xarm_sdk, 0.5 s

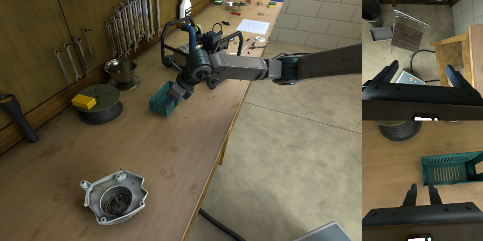R 578 -661 90, 37 -37 -85, -71 -71 0, 26. L 438 380 325, 42 -9 -90, 46 -83 30, 110. Camera 749 -60 574, -25 -69 -68, -94 34 1
right.set_servo_cartesian([577.7, -661.0, 90.0, -179.7, -31.5, -45.2])
right.set_gripper_position(200)
left.set_servo_cartesian([438.0, 380.5, 324.8, 161.4, -18.0, 35.0])
left.set_gripper_position(850)

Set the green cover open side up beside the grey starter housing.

right.set_servo_cartesian([594.3, -679.5, 50.0, -179.9, -31.8, -45.1])
left.set_servo_cartesian([438.6, 380.1, 324.7, 161.3, -18.1, 35.0])
